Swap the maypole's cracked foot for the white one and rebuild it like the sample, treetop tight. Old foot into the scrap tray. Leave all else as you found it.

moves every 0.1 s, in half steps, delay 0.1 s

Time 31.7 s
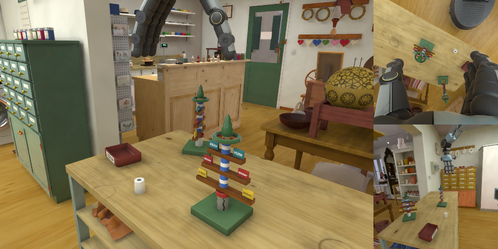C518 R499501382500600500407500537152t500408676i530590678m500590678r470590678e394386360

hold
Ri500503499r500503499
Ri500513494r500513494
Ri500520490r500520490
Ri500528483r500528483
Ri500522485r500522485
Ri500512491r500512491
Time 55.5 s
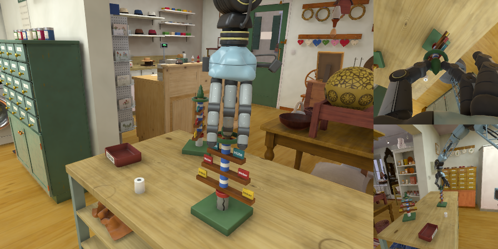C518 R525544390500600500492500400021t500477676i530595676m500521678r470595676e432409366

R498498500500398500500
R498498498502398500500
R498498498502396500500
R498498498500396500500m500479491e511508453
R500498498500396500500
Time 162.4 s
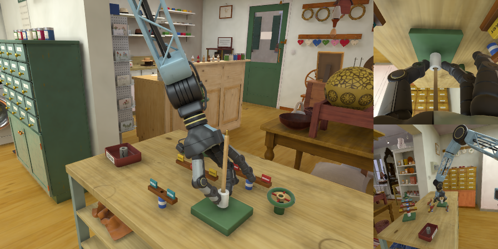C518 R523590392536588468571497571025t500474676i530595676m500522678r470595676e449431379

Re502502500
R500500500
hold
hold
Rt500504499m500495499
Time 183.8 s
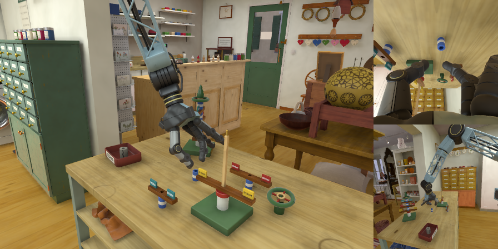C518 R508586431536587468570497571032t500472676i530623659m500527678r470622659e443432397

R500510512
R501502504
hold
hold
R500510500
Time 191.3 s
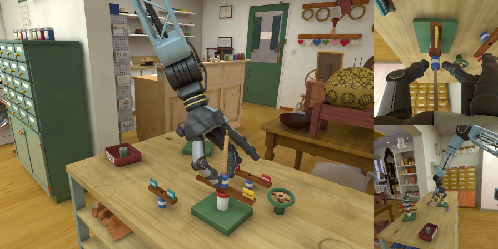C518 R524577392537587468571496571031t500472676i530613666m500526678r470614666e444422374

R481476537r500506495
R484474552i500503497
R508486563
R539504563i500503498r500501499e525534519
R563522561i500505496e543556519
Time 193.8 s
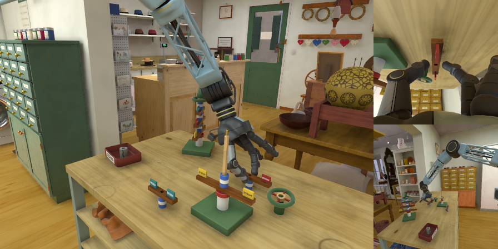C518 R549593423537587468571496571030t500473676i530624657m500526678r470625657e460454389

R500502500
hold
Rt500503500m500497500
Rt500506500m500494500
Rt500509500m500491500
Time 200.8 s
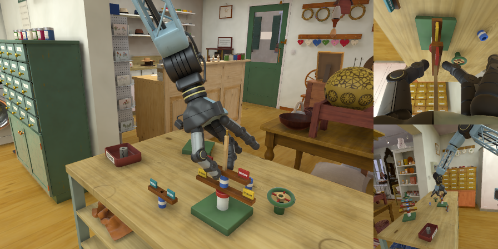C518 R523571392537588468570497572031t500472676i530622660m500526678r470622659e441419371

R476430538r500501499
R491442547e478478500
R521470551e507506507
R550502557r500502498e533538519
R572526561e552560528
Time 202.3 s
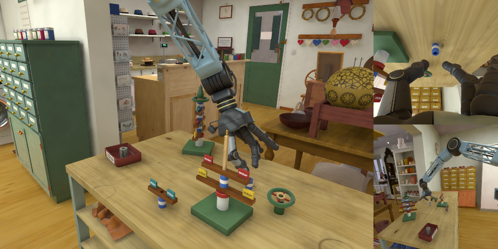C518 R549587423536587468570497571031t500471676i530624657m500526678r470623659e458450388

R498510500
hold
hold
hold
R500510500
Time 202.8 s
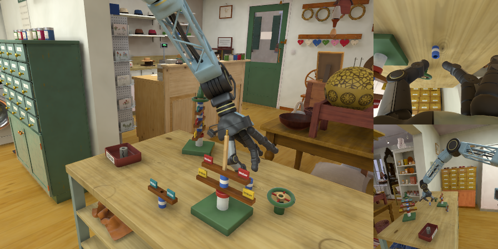C518 R549589423537587468570496571031t500471676i530624657m500526678r470623659e458451388

R500520500
R500534500e510524502
R500538500
R498534498
R500522500
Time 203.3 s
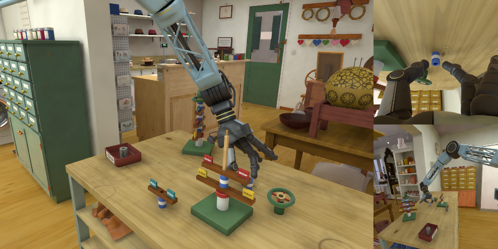C518 R549596423537587468570497571031t500471676i530624657m500526678r470623659e460455389

hold
hold
R500500500
Rt500504500m500497500r500502498
Rt500505500m500494500
Rt500505500m500496500
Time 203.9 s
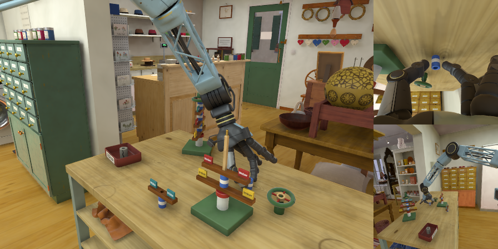C518 R549598423537587468570496571029t500473676i530624657m500525678r470622659e460457390

Rt500505500m500496500
Rt500505500m500496500
Rt500505500m500496500
Rt500501499m500498499
Rt500504498i500497502m500494497r500501499
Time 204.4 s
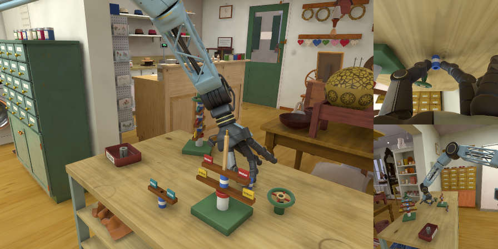C518 R549598423537587468570496571019t500479676i530624657m500521678r470622660e460457390

Rt500506497i500493506m500489496r500497503
Rt500507497i500493506m500489496r500493506
R500492500i500492506r500491507
R500478500t500507498i500492506r500492506
R500452500i500492506r500494505
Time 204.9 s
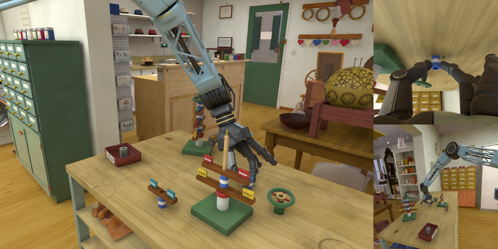C518 R549597423537587468570496571017t500479675i530615665m500520677r470614666e460457390

R498424500i500492505r500495503e485452481
R496404499i500492505e479438473
R495396495i500493504e475434471
R492394488i500493504e469430470
R484394479e466426467
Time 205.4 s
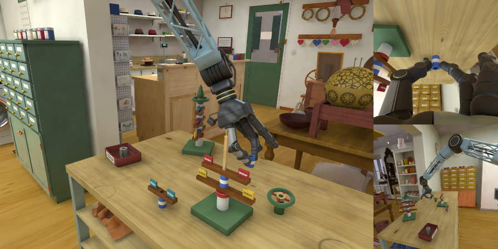C518 R548576422537587469570496572017t500479676i530604672m500520677r470602674e456444385

R475398471i500495502e460422464
R469402461e455422461
R462410452i500497501e451424458
R456418445i500496501e448424455
R451426437e444426452
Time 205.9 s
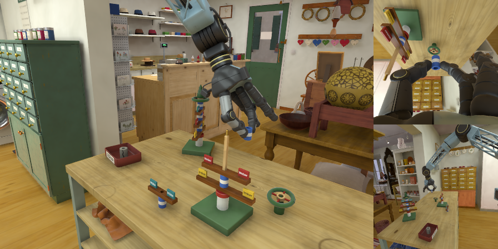C518 R541552413537587469570496572017t500479676i530597675m500520677r470602674e445425376

R448432433e440428454
R446440432500502502500e439434456
R447444435e439440458
R456456445
R466470457
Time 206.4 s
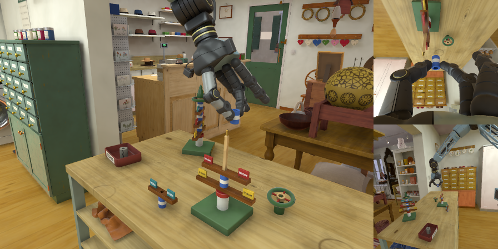C518 R528536397537587469570496571017t500479676i530594676m500520677r470602674e430407364

R477490471
R489506484
R495514493
hold
hold
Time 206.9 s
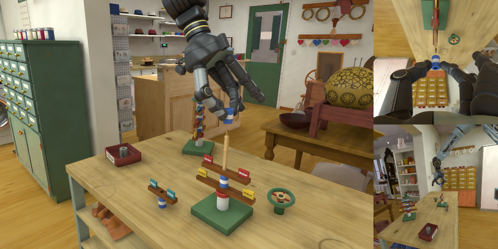C518 R524535391537588468570496571017t500479676i530594676m500520677r470602674e424402361

hold
hold
R500512500
R500522500
R500530500
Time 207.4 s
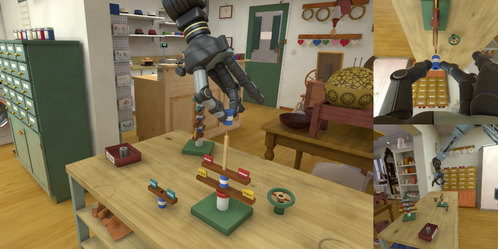C518 R523536391536588468570497571017t500479676i530594676m500520677r470602674e424402361

R502532500
R500548498e525520507
R500568500e535530511
R500588500e544538517
R498592502e544540523
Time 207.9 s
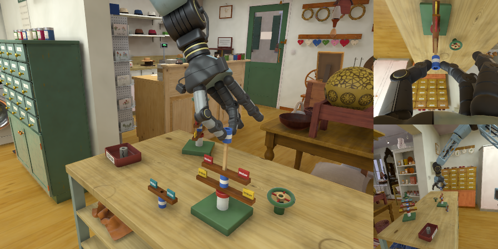C518 R524549391536588468570497571017t500479676i530594676m500519677r470602674e430407364

R498578500e537536521
R498558500e525528517
R500534500e515518509
R500520502e509510506
R500510500e504504503
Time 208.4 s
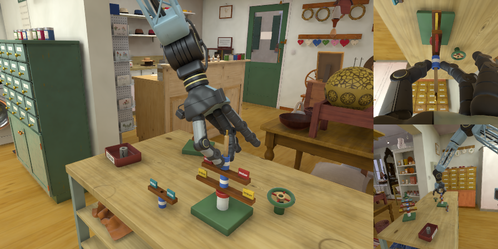C518 R524565391536588468570497571017t500479676i530594676m500519677r470602674e438415368

Re502500500
hold
hold
hold
Rt500503499m500495499r500503498
Rt500501500m500499500r500501500
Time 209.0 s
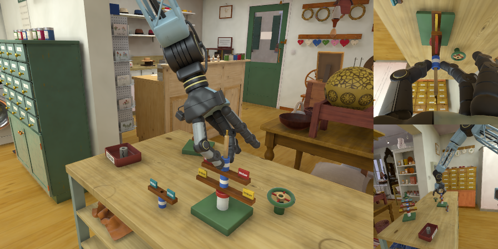C518 R524565391537588468570496571017t500479676i530594676m500519677r470602674e439416369

Rt500499500m500501500
Rt500499500
Rt500498500m500501500
Rt500498500i500502499
Rt500493500i500507497m500505500r500505497
Rt500494500i500515492m500505500r500513491
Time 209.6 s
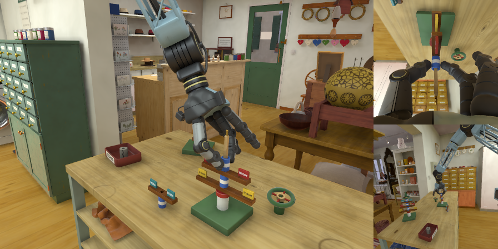C518 R524566391536588468570496571021t500477676i530594676m500522678r470602674e439416369

Rt500496500i500521488r500511493
Rr500513490
R495494505i500512492m500499500r500511491
R485486513i500510493m500499500r500509492
R468472530r500509492
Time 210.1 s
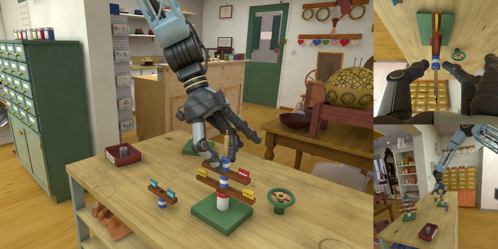C518 R523565392536588468570496571031t500472676i530617663m500526678r470616664e439416369

R450456547i500505496r500505496
R435460553r500505496e458466516
R426478547r500504496e464474517
R422516524r500502498e477488522
R423550507500502500500r500502498e492502529
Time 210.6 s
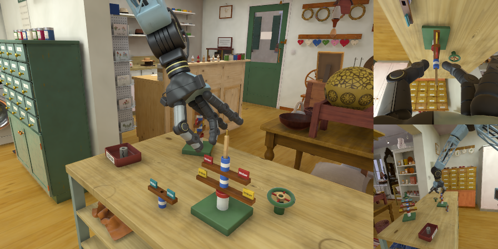C518 R510557402537587468570496571030t500472676i530625657m500525678r470623659e430409372

R422574493r500504497e506514532
R423584487e514522535
R427580486r500502498e515524536
R437570488e516526534
R451554490
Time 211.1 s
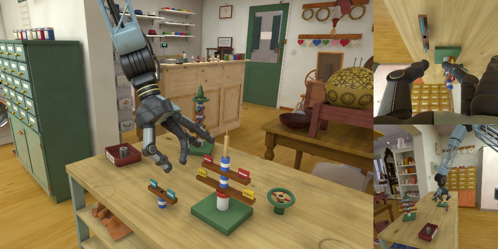C518 R491574401537587468571496570030t500472676i530625657m500525678r470625657e431412381

R467538492
R482520497
hold
hold
hold
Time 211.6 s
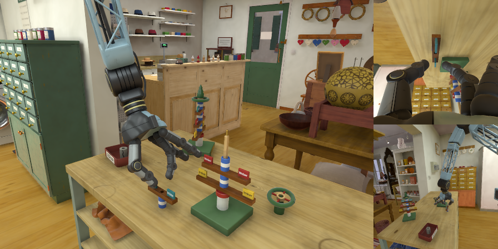C518 R483583399537587468571496570030t500472676i530625657m500525678r470625657e433415385

hold
R500512500
R500526500
R500544500
R500550500
R498544500e528536516
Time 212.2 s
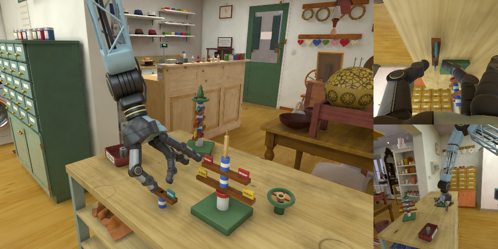C518 R484588400536588468571496570030t500472676i530625657m500525678r470625657e436419387

R500530500
hold
R500504500
hold
Rt500502500m500499500
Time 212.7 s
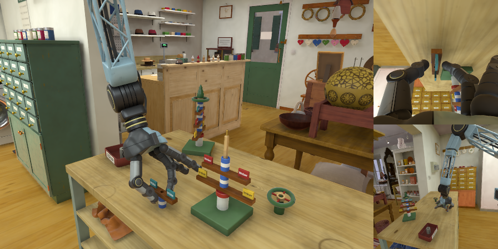C518 R484594399536587468571496570030t500472676i530625657m500525678r470625657e440424390

Rt500505500m500496500
Rt500509500m500492500
Rt500505500m500496500
Rt500505500m500496500
Rt500501500m500499500
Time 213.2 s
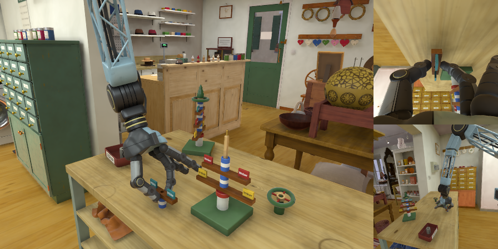C518 R484594399536588468571496570018t500478676i530625657m500520678r470625657e440424390

Rt500503499i500499501m500495499r500498502
Rt500505498i500496504m500491497r500493506
R500498500t500507497i500491507m500488496
R500486500t500507497i500491507r500493506
R500466500t500508497i500492506r500492506
R498436500i500492506m500489496r500492506
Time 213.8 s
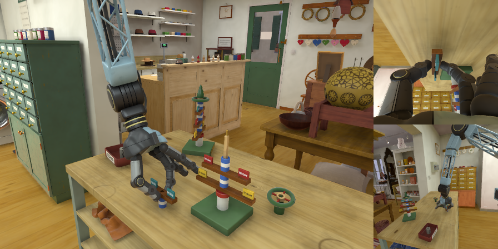C518 R484594399536588468571496570015t500480675i530617664m500518678r470618662e439423389

R500412498t500507498i500492505r500492506e450436462
R507396495i500492505r500492505e444430450
R520394492i500492505e445436447
R540400485i500492505r500497502e453446446
R557410480i500493504r500496502e467460449
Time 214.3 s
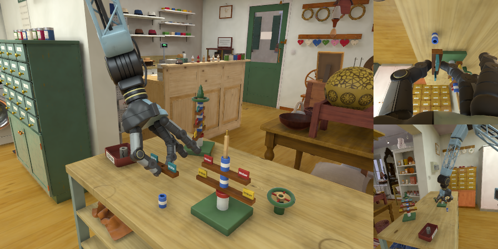C518 R485572399537587468571496571015t500480676i530605671m500518678r470606671e427408380

R570420475e477472451
R577424472e484480454
R577426472r500497501e488484459
R575424472i500499500r500496502e491486462
R572430473
